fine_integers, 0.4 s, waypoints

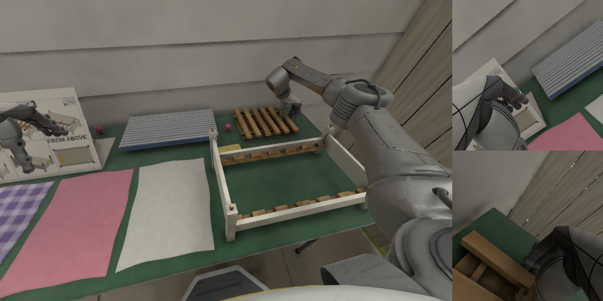R 763 -470 26, 0 0 -100, 0 -100 0, 19, tips 16 33 134, 25 68 135, 6 68 135, -11 67 132. L 492 353 232, 0 0 -100, -100 0 0, 104, tips 9 10 133, 25 -112 135, 6 -113 135, -11 -113 131. Base. Head -12 46. Camera 134 -16 507, 68 -14 -72, -21 -98 0
76268,-46996,2648,31411,-66,-24,1940,1567,3274,13363,2479,6840,13507,648,6828,13489,-1127,6703,13167,49210,35270,23218,22196,-22196,-14,10370,877,992,13309,2491,-11246,13485,650,-11257,13531,-1139,-11316,13132,0,0,0,-2084,8017

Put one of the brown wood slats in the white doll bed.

76181,-47026,3246,31412,-68,-19,421,1682,4887,12866,2370,5838,13220,643,6322,13323,-1121,6372,13084,49211,35264,23221,22201,-22200,-11,10370,877,992,13309,2491,-11246,13485,650,-11257,13531,-1139,-11316,13132,6,-5,0,-2072,8017
